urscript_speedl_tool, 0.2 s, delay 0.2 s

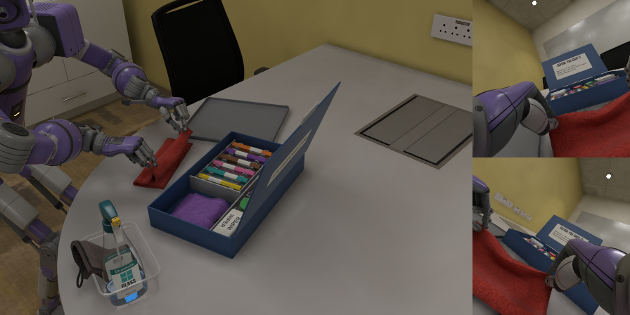R -279 782 1133, 57 82 -4, 81 -57 -16, 0, tips 15 41 124, 17 57 125, 6 45 63, -10 43 56. L -206 780 1324, 42 77 -48, -78 57 25, 0, tips 16 -39 123, 16 -55 125, 7 -45 63, -10 -43 56. Base. Camera 847, -2 56 83, 100 4 0

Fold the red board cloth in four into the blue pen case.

speedl(in_tool([-0.002, -0.045, 0.030, 0.06, -0.01, -0.01]), a=5) # right
rq_move(254) # right
set_thumb([0.000, 0.000, 0.000]) # right
set_index([0.000, 0.000, 0.000]) # right
set_middle([0.000, 0.000, 0.000]) # right
set_ring([0.000, 0.000, 0.000]) # right
speedl(in_tool([-0.013, 0.046, 0.031, -0.09, 0.01, -0.03]), a=5) # left
rq_move(255) # left
set_thumb([0.000, 0.000, 0.000]) # left
set_index([0.000, 0.000, 0.000]) # left
set_middle([0.000, 0.000, 0.000]) # left
set_ring([0.000, 0.000, 0.000]) # left
set_base([0.000, 0.000, 0.00])
